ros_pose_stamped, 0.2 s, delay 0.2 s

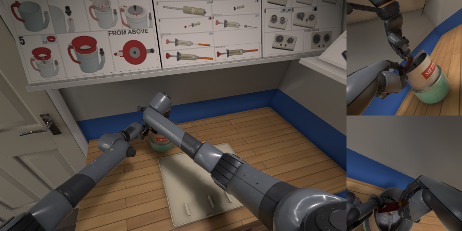R 742 -174 171, 0 2 -100, 91 -42 -1, 16, tips 16 31 123, 25 63 125, 6 64 124, -13 40 59. L 722 -72 119, 32 -33 -89, -61 64 -46, 0, tips 35 -77 94, 30 -110 120, 6 -40 65, -13 -37 60. Base. Camera 146 -28 742, 71 -25 -66, -33 -94 0
right_pose: {position: {x: 0.7421, y: -0.1737, z: 0.1712}, orientation: {x: -0.843, y: -0.538, z: -0.007, w: 0.010}}
right_gripper: {position: 0.0163}
right_thumb: {thumb_x: 0.0164, thumb_y: 0.0307, thumb_z: 0.1231}
right_index: {index_x: 0.0250, index_y: 0.0631, index_z: 0.1250}
right_middle: {middle_x: 0.0056, middle_y: 0.0639, middle_z: 0.1241}
right_ring: {ring_x: -0.0133, ring_y: 0.0405, ring_z: 0.0587}
left_pose: {position: {x: 0.7217, y: -0.0717, z: 0.1190}, orientation: {x: -0.363, y: 0.901, z: -0.221, w: 0.088}}
left_gripper: {position: 0.0000}
left_thumb: {thumb_x: 0.0350, thumb_y: -0.0771, thumb_z: 0.0941}
left_index: {index_x: 0.0296, index_y: -0.1105, index_z: 0.1203}
left_middle: {middle_x: 0.0056, middle_y: -0.0404, middle_z: 0.0645}
left_ring: {ring_x: -0.0130, ring_y: -0.0373, ring_z: 0.0595}
base: {forward: 0.0000, left: 0.0000, turn_left: 0.000}

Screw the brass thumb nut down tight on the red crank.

right_pose: {position: {x: 0.7441, y: -0.1720, z: 0.1694}, orientation: {x: -0.957, y: -0.290, z: -0.003, w: 0.004}}
right_gripper: {position: 0.0199}
right_thumb: {thumb_x: 0.0162, thumb_y: 0.0293, thumb_z: 0.1232}
right_index: {index_x: 0.0250, index_y: 0.0654, index_z: 0.1249}
right_middle: {middle_x: 0.0056, middle_y: 0.0664, middle_z: 0.1242}
right_ring: {ring_x: -0.0133, ring_y: 0.0405, ring_z: 0.0597}
left_pose: {position: {x: 0.7218, y: -0.0698, z: 0.1099}, orientation: {x: -0.364, y: 0.904, z: -0.207, w: 0.084}}
left_thumb: {thumb_x: 0.0353, thumb_y: -0.0773, thumb_z: 0.0945}
left_index: {index_x: 0.0285, index_y: -0.0981, index_z: 0.1250}
left_middle: {middle_x: 0.0056, middle_y: -0.0402, middle_z: 0.0646}
left_ring: {ring_x: -0.0128, ring_y: -0.0375, ring_z: 0.0598}
